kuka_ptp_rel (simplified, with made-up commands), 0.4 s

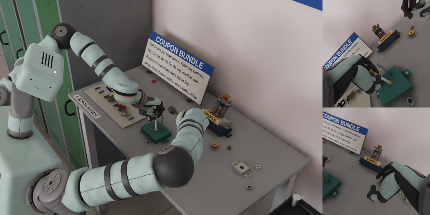R joints 136 74 -121 106 -95 30 -117, 620 -159 96, 0 46 -89, 100 0 0, 12, tips 14 22 90, 14 57 91, 5 37 62. L joints 139 41 -112 105 -128 70 -91, 581 3 67, 9 -5 -99, -99 -9 -9, 0, tips 16 -29 91, 16 -45 92, 6 -38 54. Torso joints 120. Base. Camera -45 -854 937, 48 63 -61, 80 -60 0

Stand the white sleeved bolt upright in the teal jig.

R: GRIP(11.8)
L: GRIP(4.4)
L: SET_thumb({thumb_x -0.5, thumb_y 6.0, thumb_z 0.7})
L: SET_index({index_x -0.1, index_y -6.0, index_z 1.2})
